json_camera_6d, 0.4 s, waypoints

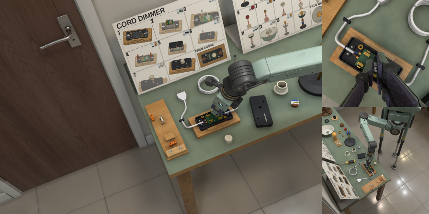R 196 10 1072, -13 39 91, 61 -69 38, 5. Base. Camera 966, -15 -58 -80
{"arm": {"position": [0.196, 0.010, 1.072], "rotation": [-0.783, -0.604, 0.149, 0.609, -0.694, 0.385], "gripper": 0.005}, "base": [0.000, 0.000, 0.000]}

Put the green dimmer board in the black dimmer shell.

{"arm": {"position": [0.196, 0.011, 1.074], "rotation": [-0.776, -0.614, 0.144, 0.616, -0.690, 0.381], "gripper": 0.001}, "base": [0.000, 0.000, 0.000]}
